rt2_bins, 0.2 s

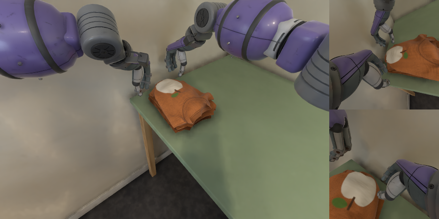R 697 18 907, 0 0 -100, 67 74 0, 34, tips 15 22 124, 21 71 125, 4 71 125, -12 72 122. L 560 115 919, 0 0 -100, -98 22 0, 22, tips 15 -28 124, 21 -65 126, 4 -65 126, -13 -66 122. Base. Head 6 46. Camera 193 8 1211, 69 7 -72, 10 -100 0

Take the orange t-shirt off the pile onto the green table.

0 128 128 128 128 128 128 165 128 128 128 128 128 128 128 128 128 128 128 128 128 128 128 128 128 128 196 128 128 128 128 128 128 128 128 128 128 128 128 128 128 128 128 128
